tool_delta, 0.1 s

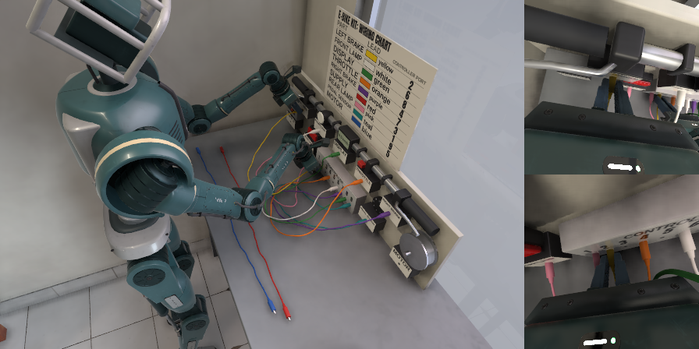R 201 868 926, 49 81 32, 36 15 -92, 11. L 135 734 1102, 53 82 21, 36 1 -93, 12. Base. Camera 908, 0 70 71, 100 0 0

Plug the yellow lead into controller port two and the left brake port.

R499501498499500500489 L499500499500500500488 B500500500
